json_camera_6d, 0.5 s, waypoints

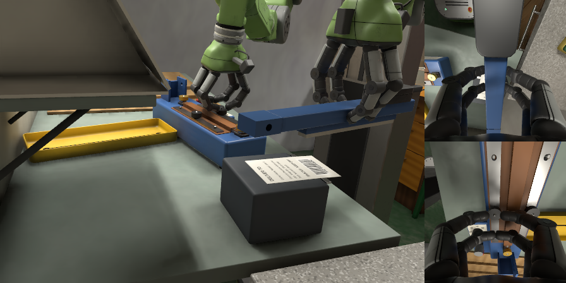R 11 -73 819, -14 87 48, -85 14 -51, 16, tips 19 -16 130, 18 15 130, -18 7 127, -18 -7 128. L 196 -47 535, -5 94 35, 51 32 -79, 29, tips 18 22 146, 18 -23 146, -18 -23 146, -18 22 146. Base. Camera 292, 5 -94 -35
{"right": {"position": [0.011, -0.073, 0.819], "rotation": [0.513, 0.474, -0.715, -0.847, 0.144, -0.512], "gripper": 0.016, "thumb": [0.019, -0.016, 0.130], "index": [0.018, 0.015, 0.130], "middle": [-0.018, 0.007, 0.127], "ring": [-0.018, -0.007, 0.128]}, "left": {"position": [0.196, -0.047, 0.535], "rotation": [0.856, -0.139, 0.498, 0.515, 0.323, -0.794], "gripper": 0.029, "thumb": [0.018, 0.022, 0.146], "index": [0.018, -0.023, 0.146], "middle": [-0.018, -0.023, 0.146], "ring": [-0.018, 0.022, 0.146]}, "base": [0.000, 0.000, 0.000]}

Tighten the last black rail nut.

{"right": {"position": [0.017, -0.072, 0.824], "rotation": [0.182, 0.508, -0.842, -0.980, 0.022, -0.198], "gripper": 0.021, "thumb": [0.019, -0.018, 0.130], "index": [0.018, 0.019, 0.130], "middle": [-0.018, 0.010, 0.127], "ring": [-0.018, -0.010, 0.128]}, "left": {"position": [0.196, -0.049, 0.535], "rotation": [0.856, -0.138, 0.499, 0.515, 0.323, -0.794], "gripper": 0.014, "thumb": [0.018, -0.011, 0.129], "index": [0.019, 0.023, 0.118], "middle": [-0.017, 0.023, 0.119], "ring": [-0.017, -0.024, 0.118]}, "base": [0.000, 0.000, 0.000]}
